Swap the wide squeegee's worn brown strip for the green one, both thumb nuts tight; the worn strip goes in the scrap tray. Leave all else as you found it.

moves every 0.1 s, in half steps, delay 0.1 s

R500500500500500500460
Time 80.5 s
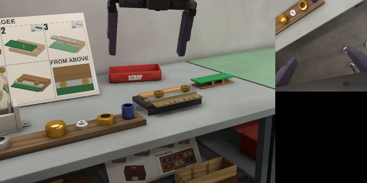C519 R503530382487597521598510517110e563484443

R501502505500504500460
R502506515498508499460e519490507
R505512538497518498500e539478509
R507518562494528499500e555484517
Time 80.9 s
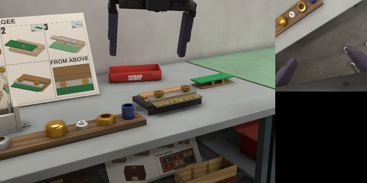C519 R504532386489597520599509511097e567482444

R509526582492538498460e562506525
R511530595490546497460e563522528
R511532602490548497474e564526526
R512532605491550499500e563528523
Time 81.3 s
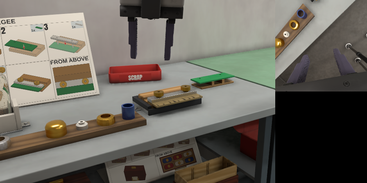C519 R505536401495598517599507486047e576483448

R512534605491550499500e560526520
R510534604491550499500e557528518
R510532604490550501500e548528513
R511532602490550501500e547530512
